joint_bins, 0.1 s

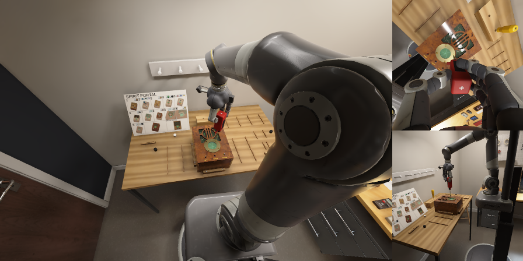R joints -18 -1 -13 114 -29 76 23, 490 -1 344, 7 -11 -99, 79 -59 12, 35, tips 0 -24 173, 30 5 171, 0 34 179, -30 32 179. Torso joints 858. Base. Head -5 50. Camera 17 150 822, 63 -6 -77, -9 -100 0

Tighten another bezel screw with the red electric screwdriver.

128 122 129 132 126 130 132 33 128 128 128 128 128 128 128 128 128 128 128 128 128 128 128 128 128 128
